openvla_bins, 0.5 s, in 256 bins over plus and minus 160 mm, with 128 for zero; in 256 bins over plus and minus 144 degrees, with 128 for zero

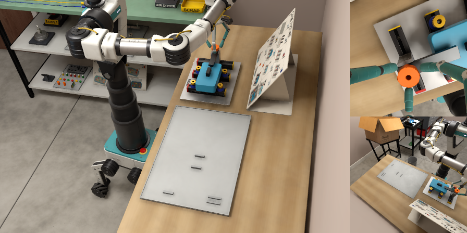R 188 -324 2004, 9 69 72, -92 33 -20, 43, tips 0 -28 199, 24 14 199, -24 14 199. Base. Camera 1375, -9 -68 -72

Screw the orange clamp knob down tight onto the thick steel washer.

128 128 128 123 90 88 63 128 128 128 128 128 128 128 128 128 128 128 128
